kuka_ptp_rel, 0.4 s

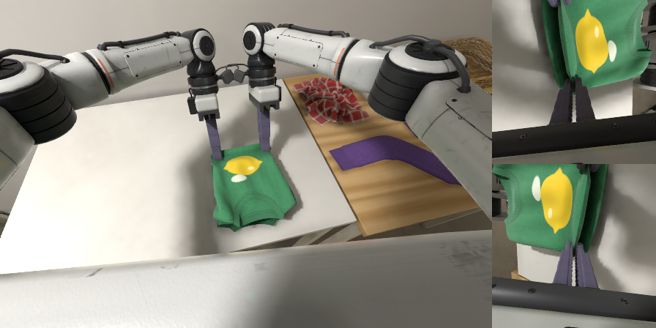R joints 83 6 -95 46 104 -103 -56, 478 -89 68, -45 -5 -89, 88 10 -46, 6. L joints 83 6 -97 51 111 -97 -39, 461 47 66, -46 -5 -89, -88 -10 46, 7. Torso joints 345. Base. Head -5 58. Camera 139 -6 520, 53 -5 -85, -9 -100 0

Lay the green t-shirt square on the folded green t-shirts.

R: PTP_REL {A1 -0.52, A2 -2.37, A3 -0.10, A4 -5.52, A5 -0.28, A6 -0.85, A7 -3.07}
R: GRIP(0.0)
L: PTP_REL {A1 -0.53, A2 -2.05, A3 0.04, A4 -4.92, A5 -0.01, A6 -1.34, A7 -2.64}
L: GRIP(7.1)
